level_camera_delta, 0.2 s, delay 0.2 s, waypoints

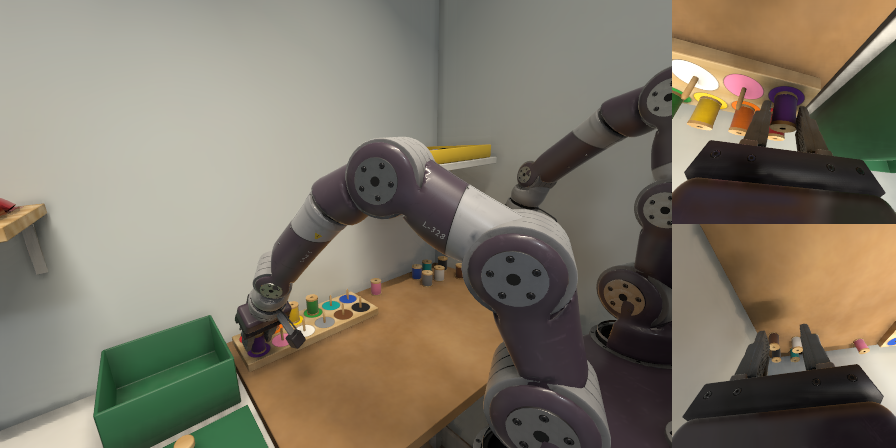R 414 312 781, -19 94 29, -82 1 -57, 44. L -197 396 585, -35 83 42, -78 -1 -63, 36. Base. Camera 1246, -2 25 97, 100 7 0

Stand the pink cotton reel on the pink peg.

R500500500500500500500 L502492497500500500505 B500500500
